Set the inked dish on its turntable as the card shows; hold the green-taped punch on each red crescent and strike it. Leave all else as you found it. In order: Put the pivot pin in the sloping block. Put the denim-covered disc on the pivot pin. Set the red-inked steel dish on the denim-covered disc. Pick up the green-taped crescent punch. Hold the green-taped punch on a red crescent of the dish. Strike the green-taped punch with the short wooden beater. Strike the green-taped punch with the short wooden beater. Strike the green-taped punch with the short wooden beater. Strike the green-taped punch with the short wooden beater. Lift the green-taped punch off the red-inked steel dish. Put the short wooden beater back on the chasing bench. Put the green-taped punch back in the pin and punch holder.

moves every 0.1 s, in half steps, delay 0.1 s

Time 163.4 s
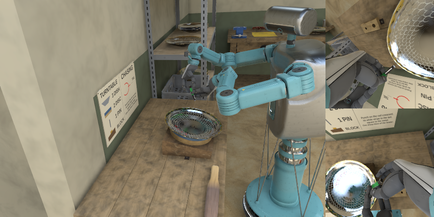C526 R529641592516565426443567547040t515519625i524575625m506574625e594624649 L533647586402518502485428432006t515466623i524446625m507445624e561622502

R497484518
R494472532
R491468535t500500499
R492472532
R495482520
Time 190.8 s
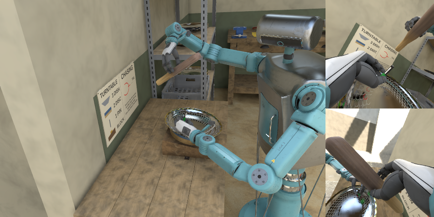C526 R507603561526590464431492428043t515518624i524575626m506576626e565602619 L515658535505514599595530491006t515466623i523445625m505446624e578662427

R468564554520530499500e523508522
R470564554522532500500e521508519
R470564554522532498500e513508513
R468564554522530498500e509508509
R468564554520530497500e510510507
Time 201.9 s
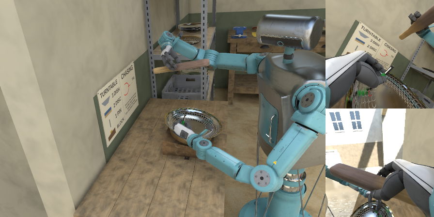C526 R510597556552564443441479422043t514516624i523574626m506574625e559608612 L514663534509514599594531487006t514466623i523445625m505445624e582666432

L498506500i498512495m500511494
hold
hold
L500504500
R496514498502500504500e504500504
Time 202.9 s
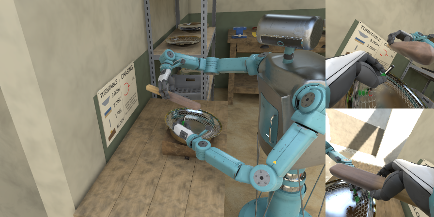C526 R498641551517593468448481417043t514516624i523574626m506574625e562618614 L514663534509514599594532487006t515466623i524445625m505445624e582666433

R537358521469498460500e490452501 L500502500498498500500
R546310525461496451500 L506494498498494500500
R533384510474492468500 L512486497500490500500
R520424499480490475500t505537488i499483495 L519486493504484500500
R520418495480486473500 L523488490504476500500
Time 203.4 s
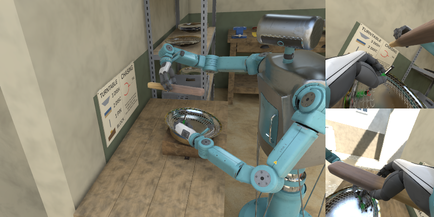C526 R504621553536582456447478418043t514516624i523574626m506574625e561615613 L515661534504514599595531491006t514466623i524445625m505445624e582665430

R525414494480484473500 L527492490504470498500
R524420496480486475500 L525492488506470498500
R518438497483490479500 L521496491504476500500
R514456499489494485500 L516496495502484500500
R506476498495496492500 L508496499502492500500
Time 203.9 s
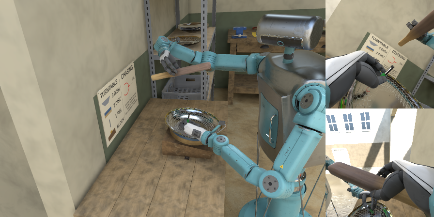C526 R510601551557564449452475416043t514516624i524574625m506574625e556609606 L520659531481511598594531515006t514466623i524445625m505445624e589669427

hold
hold
hold
R502496500502502502500 L496514498500500498500
R502492502506504504500t506537489i498483496 L490528495500502496500
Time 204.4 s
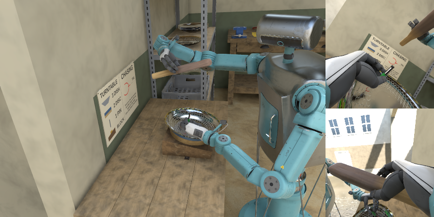C526 R511599551559562449452476416043t514516624i524574625m506574625e555608605 L520659531479510597594531517006t514466623i524445625m505445624e590670428

R500490502506504506500 L490528495
R500490502506502504500 L494520496500502498500
L498512498
hold
hold
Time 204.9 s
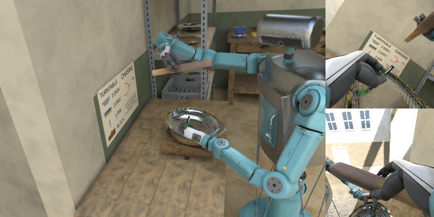C526 R511597552555567450451477416043t515516624i524574625m506574625e555606606 L519664530480510598594529516006t515466623i524445625m505445624e593672430

R477592480518500529500e507526511
R455692461538500561500e517564517 L498506500
R438776447552498584500e525596516
R440770448552496586500e528596508
R487572485514496525500e510526505 L500506500
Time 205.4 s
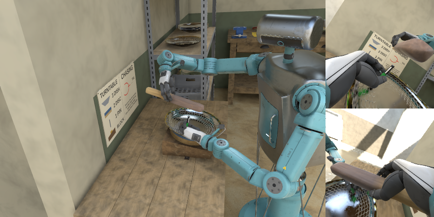C526 R500641544519595474461483410043t516516624i524574625m506574625e558617608 L519664530480510598594528516006t515466623i524445625m505445624e593672430

R530360528473500460500e488452501 L500502500
R532330534469502456500t502538489e486440499 L506486500498498500500t500479492
R517426515487500479500 L510468505
L510456507498500500500
L510456505
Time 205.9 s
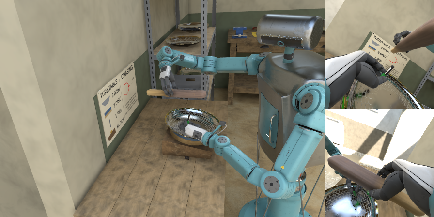C526 R503626547531589465459480411043t516516624i524574625m506574625e558615609 L520660531480510597594528517006t514466623i524445625m505445624e590670428

R502496500 L510472503
L504490502
hold
Rt502538488 L500498500
hold
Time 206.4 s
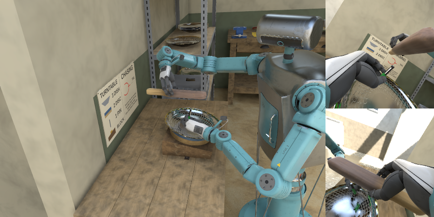C526 R503626547531589465459480411043t516516624i524574625m506574625e558615609 L521655531480511597594528516006t514466623i524445625m505445624e585666425

L502496498
L502476494498500502500
R500494500 L503452484498502506500
R500470500 L495440456493504516500
R502446494500502498500 L485442427488508527500
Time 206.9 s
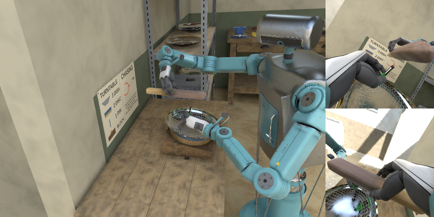C526 R503625547531588465459480411043t515516624i524574625m506574625e558615609 L522648529480512597594532515006t514466623i524445625m505445624e582663422

R512438471500512498500 L480450410486510533500
R522450445502524498500 L479458406486510533500
R529486428502532498500 L478462408486510535500
R534522418502536496500e518514523 L476464408486510535500
R538546414502538496500e517516519 L476466408486508533500e543520487
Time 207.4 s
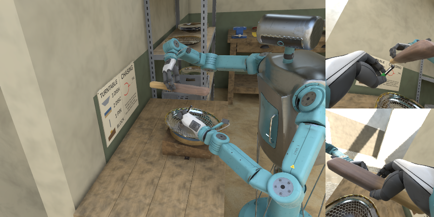C526 R508616535526589462443482420043t515516624i524574625m506574625e558611610 L517637506484520597580559501006t514466623i524445625m505445624e585653404

R538550412502540498500e507512509 L478464408486508533500e530516494
R538552410502540496500e496510494 L478462408486510535500
R538552410502538496500 L476464408486510535500
R538550410502538496500 L476462408486510533500
R536550410502540496500 L478462408486510533500
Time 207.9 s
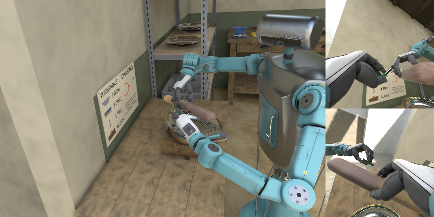C526 R517630511514590458418486444043t515516624i524574625m506574625e558615610 L510628481484528595558580486006t514466623i524445625m505445624e592656402

R536550410502540498500 L478462408486510535500e475472488
R536550410500540498500 L478464408486510535500
R536548410500540498500 L478462408484508533500
R536548410502540496500 L480464410484508533500
R536548410502540496500 L480464410484510533500
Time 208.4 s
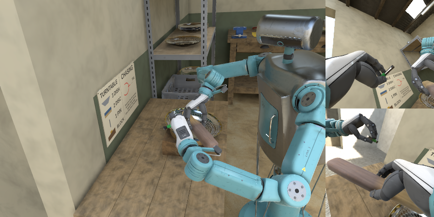C526 R527644487501590457404489476043t515516624i524574625m506574625e550621589 L504618456481536591529591470006t514466623i524445625m505445624e585649400

R536550410502540498500 L480466414486510531500
R536554412502538498500e509522368 L485472431488508525500
R536560414502536498500e515502375 L491480453491506517500
R531574428502532498500e524508393 L496490478495502510500
R524586444500524498500e536540420
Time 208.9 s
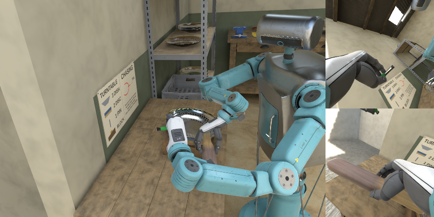C526 R536659464488592462401492510043t515516624i524574625m506574625e550627554 L501611438479541589506591459006t514466623i524445625m505445624e574636400

R514600467500514498500e539562457 L500500500
R507606484500506500500e541578485
R502598496500502500500e544582501
R502586500e546576507
R500572502e539562509
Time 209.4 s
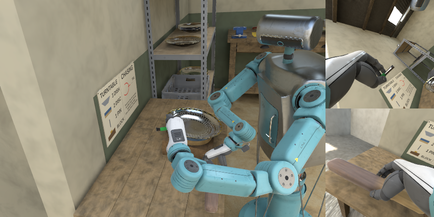C526 R538685458486592464402492520043t515516624i524574625m506574625e560642543 L500611438478541589505591459006t514466623i524445625m505445624e574635400

R500560502e533548508
R500546502
R500532502
R502516502
hold
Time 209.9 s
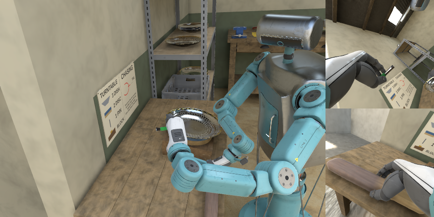C526 R538699458486592464402493520043t515516624i524574625m506574625e568653544 L500611438478541589505591459006t514466623i524445625m505445624e574635400

R500498500
hold
R500500500t501529493i499487498m500486496
R500502500t500510499i500496500m500495499 Li497513495
Rt500499500i500501500m500501500e508508501
Rt500499500
Rt500499500i500502500m500501500
